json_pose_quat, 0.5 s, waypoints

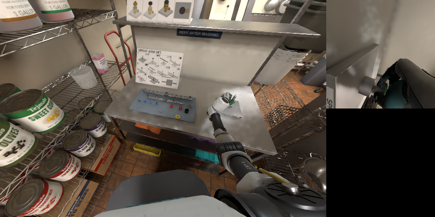R 571 -583 940, -3 -88 -47, 100 -3 -1, 4, tips 13 32 123, 16 56 123, 6 45 62, -10 43 56, -22 42 51. Base. Camera 69 -13 1525, 65 -8 -75, -13 -99 0
{"arm": {"position": [0.571, -0.583, 0.940], "rotation": [0.356, 0.614, 0.598, -0.371], "gripper": 0.004, "thumb": [0.013, 0.032, 0.123], "index": [0.016, 0.056, 0.123], "middle": [0.006, 0.045, 0.062], "ring": [-0.010, 0.043, 0.056], "little": [-0.022, 0.042, 0.051]}, "base": [0.000, 0.000, 0.000]}

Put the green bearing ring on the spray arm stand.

{"arm": {"position": [0.569, -0.585, 0.933], "rotation": [0.356, 0.614, 0.600, -0.369], "gripper": 0.000, "thumb": [0.015, 0.041, 0.121], "index": [0.018, 0.050, 0.121], "little": [-0.022, 0.042, 0.050]}}
